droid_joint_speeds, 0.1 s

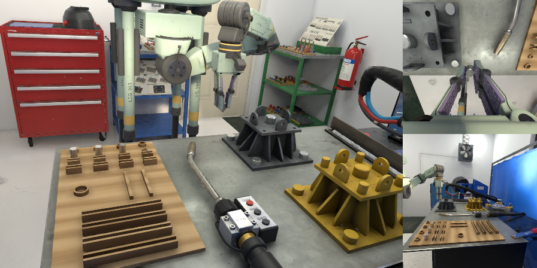R joints -90 105 58 135 56 100 -52, 494 81 160, 0 -1 -100, -1 -100 1, 16. Torso joints 592. Base. Camera 1265 -314 432, -84 36 -40, 36 93 8

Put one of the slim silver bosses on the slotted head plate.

[-0.57, 0.13, 0.10, -0.38, 0.05, 0.05, 0.91, 1.00, -0.003, 0.000, 0.000, 0.00]
